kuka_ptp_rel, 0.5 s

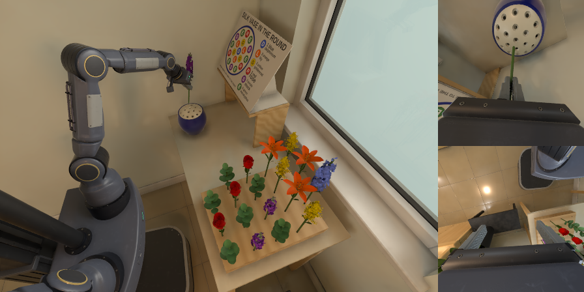R joints 35 -13 19 82 -15 104 -20, 282 -376 409, 0 0 -100, 0 100 0, 110. L joints 10 20 -39 84 -1 36 11, 454 609 197, 35 35 -87, -82 56 -11, 5. Torso joints 518. Base. Camera 458 -298 806, 8 63 -77, 98 -20 -6

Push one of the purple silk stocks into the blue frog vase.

L: PTP_REL {A1 2.47, A2 0.92, A3 -0.07, A4 -2.86, A5 1.54, A6 1.84, A7 -0.32}
L: GRIP(0.0)
